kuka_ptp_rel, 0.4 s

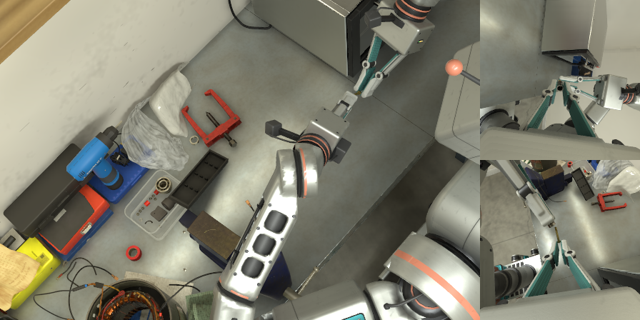R joints 126 32 -83 116 -84 73 -14, 430 31 225, 8 60 -80, 99 -12 1, 7. L joints 104 62 -56 136 -88 68 -113, 423 99 257, 27 -79 -55, -7 -59 81, 15. Torso joints 207. Camera 14 547 1387, 39 -18 -90, -71 -68 -17

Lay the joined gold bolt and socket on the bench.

R: GRIP(0.0)
L: PTP_REL {A1 -0.15, A2 -0.67, A3 -0.48, A4 -0.29, A5 -0.77, A6 -0.24, A7 0.28}
L: GRIP(0.0)
